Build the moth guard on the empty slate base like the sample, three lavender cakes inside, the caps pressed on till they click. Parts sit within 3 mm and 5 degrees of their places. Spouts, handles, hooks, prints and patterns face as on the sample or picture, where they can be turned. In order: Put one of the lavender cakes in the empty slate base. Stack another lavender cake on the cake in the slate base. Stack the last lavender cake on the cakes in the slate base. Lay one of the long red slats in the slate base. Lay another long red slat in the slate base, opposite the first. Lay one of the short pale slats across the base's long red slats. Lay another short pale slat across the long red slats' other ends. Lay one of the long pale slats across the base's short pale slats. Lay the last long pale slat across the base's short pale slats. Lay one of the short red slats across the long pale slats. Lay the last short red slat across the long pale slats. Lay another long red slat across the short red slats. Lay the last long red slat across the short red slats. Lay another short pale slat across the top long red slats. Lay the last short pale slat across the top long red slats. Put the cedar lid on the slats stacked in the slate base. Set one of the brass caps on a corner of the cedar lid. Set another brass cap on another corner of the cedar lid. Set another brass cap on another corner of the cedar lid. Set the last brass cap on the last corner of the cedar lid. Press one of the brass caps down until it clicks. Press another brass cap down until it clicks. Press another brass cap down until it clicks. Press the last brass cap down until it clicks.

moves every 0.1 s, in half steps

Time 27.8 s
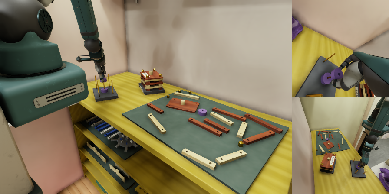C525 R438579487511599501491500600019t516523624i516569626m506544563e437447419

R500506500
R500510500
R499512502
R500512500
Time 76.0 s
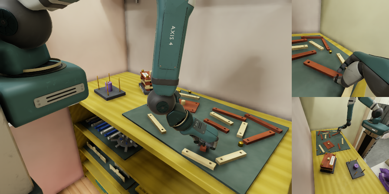C525 R547594363520591537589499453005t515532624i515561625m506543570e509461354

R500444500t501507498i501493498m500500497
R499452502t501505499i501496499m500500497
R499468502t501504499m500500497
R500486500
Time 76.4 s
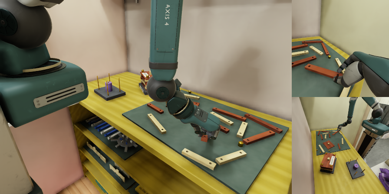C525 R547585363520591537589499453006t515532624i516562626m507544567e503451354

R502496501m500501500
Ri500496499m500500501
hold
hold
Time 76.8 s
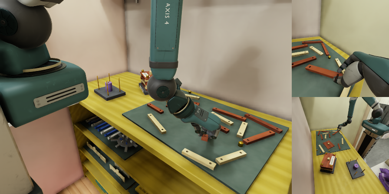C525 R547585363520591537589499454006t515532624i515562626m507544567e503451354

R501508503500498500500
R502520505
R501532503
R500538500
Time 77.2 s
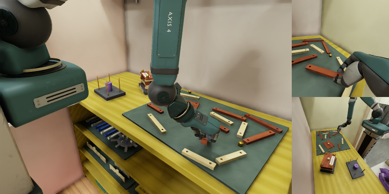C525 R548590363520591537589499454006t515532624i515562626m507544567e505454354

R499540497
R499538497
R497530497
R499520497
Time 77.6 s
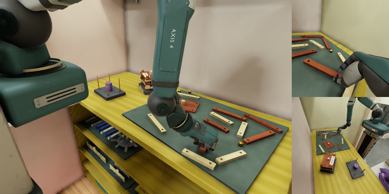C525 R547597363520591537589499454006t515532624i515562626m507544567e510462354

R499510497500500500500
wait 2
R500502500t500504499i501497499m500500501
Rt500501500i500499500
Rt500499500i500501500m500500499
Rt500497500i499503500m500500499
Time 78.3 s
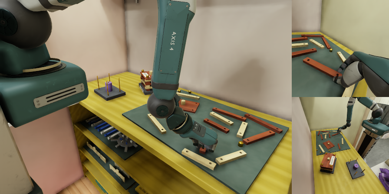C525 R547598363520591537589499454008t516531625i516563626m507544567e510463354

Rt500495500i500505500
Rt500488500i500512500m500500502
Rt500490500i500510500
Rt500494500i500506500
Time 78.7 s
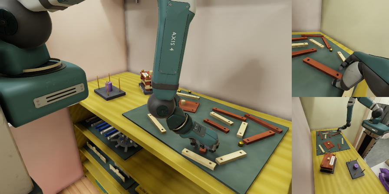C525 R547598363520591537589499454023t516521625i515573626m507543569e510463354

Rm500500505
Rm500500505
hold
hold
R500498500
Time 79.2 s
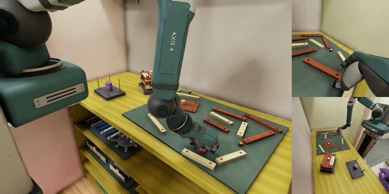C525 R547598363520591537589499454024t515520625i515574626m507543574e510463354

R500492500
R500482500
R500472500
R500468500
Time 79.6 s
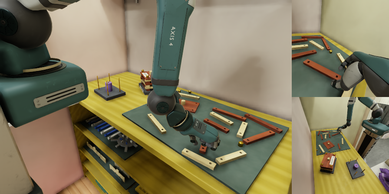C525 R547594363520591537589499454024t515520625i515574626m507543574e509460354

R500476500
R499488502
hold
hold
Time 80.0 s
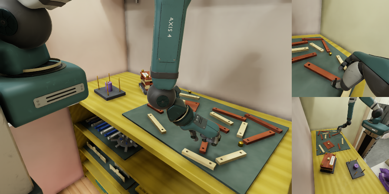C525 R547591363520591537589499454024t515520625i515574626m507543574e507457354

hold
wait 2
R500508500
R500516500
R500524500
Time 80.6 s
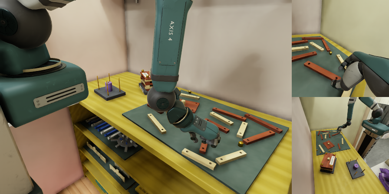C525 R547593363520591537589499454024t515520625i515574626m507543574e508458354

R500528500t500506500i500494500
R498524499
R497514501i500493500
Rt500505500i500493500
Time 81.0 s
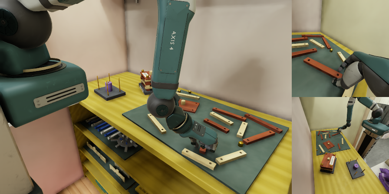C525 R547597363520591537589499454015t516526625i515567626m507543574e510463354

Rt500504500i500493500
Rt499505500i500493500
Rt499505500i500493500
Rt500505500i501493500
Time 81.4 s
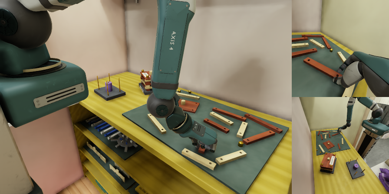C525 R547597363520591537589499454008t515530625i515561627m507543574e510463354

Rt500503499i501495498
Rt501506498i502492497m500500498
R500502500t501509497i502490496m500500497
Ri501491497
